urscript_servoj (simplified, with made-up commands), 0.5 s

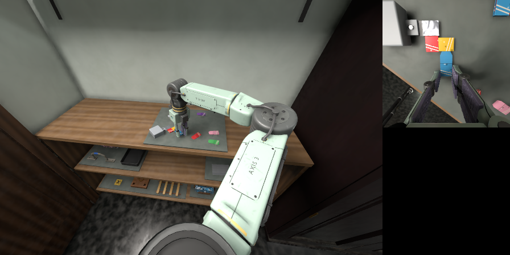R joints 46 104 -93 95 -76 86 14, 760 16 28, 0 0 -100, 56 -83 0, 24. Torso joints 569. Camera 240 -5 526, 75 -5 -67, -6 -100 0
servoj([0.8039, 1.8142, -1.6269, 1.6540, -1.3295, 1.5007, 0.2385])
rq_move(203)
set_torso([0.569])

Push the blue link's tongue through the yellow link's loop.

servoj([0.7719, 1.8104, -1.6329, 1.6140, -1.3321, 1.5040, 0.2317])
rq_move(208)
